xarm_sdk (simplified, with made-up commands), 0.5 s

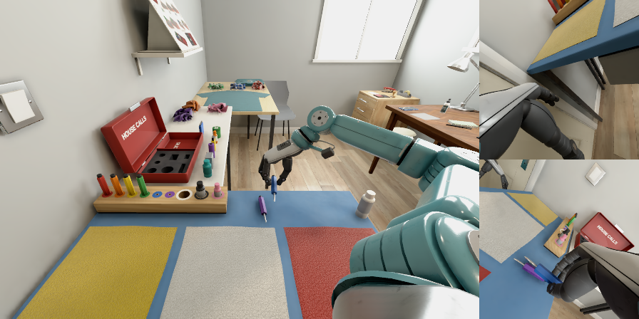R 387 -506 933, 2 6 -100, 81 59 5, 14, tips 15 30 124, 21 59 125, 4 59 125. L 332 106 794, -3 0 -100, -100 0 3, 96, tips 15 12 123, 21 -106 124, 4 -106 125. Base. Head -50 32. Camera 155 -69 1314, 55 -65 -53, -77 -64 0
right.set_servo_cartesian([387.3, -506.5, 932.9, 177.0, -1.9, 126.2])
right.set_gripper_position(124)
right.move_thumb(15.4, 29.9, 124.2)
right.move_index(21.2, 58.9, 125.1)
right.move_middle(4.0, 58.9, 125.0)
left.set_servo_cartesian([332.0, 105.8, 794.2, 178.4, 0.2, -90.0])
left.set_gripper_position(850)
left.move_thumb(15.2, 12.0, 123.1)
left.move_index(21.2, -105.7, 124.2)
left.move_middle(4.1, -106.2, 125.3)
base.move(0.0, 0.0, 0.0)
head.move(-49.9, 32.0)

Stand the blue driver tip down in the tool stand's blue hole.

right.set_servo_cartesian([450.2, -448.7, 969.4, 173.8, 15.9, 131.6])
right.set_gripper_position(2)
right.move_thumb(16.5, 42.8, 120.6)
right.move_index(20.7, 51.4, 122.7)
right.move_middle(4.1, 56.2, 123.7)
left.set_servo_cartesian([332.1, 105.8, 794.3, 178.4, 0.1, -90.0])
base.move(0.1, 0.0, 0.0)
head.move(-49.8, 32.1)
